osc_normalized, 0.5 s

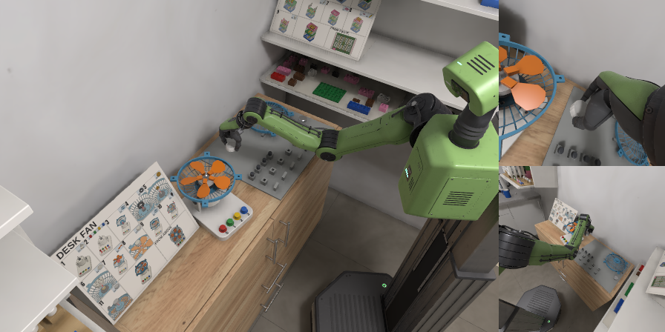R 640 -328 981, -5 6 -100, 83 -56 -7, 21, tips 15 22 124, 15 71 125, 7 45 63, -10 43 56. Base. Camera 508 720 2041, 4 -67 -74, -100 -7 1

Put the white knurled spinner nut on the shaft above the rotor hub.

[0.332, 0.638, 0.190, -0.048, -0.074, 0.612, 0.88, 0.000, 0.000, 0.000, 0.000, 0.000, 0.000, 0.000, 0.000, 0.000, 0.000, 0.000, 0.000, 0.000, 0.000, 0.000]
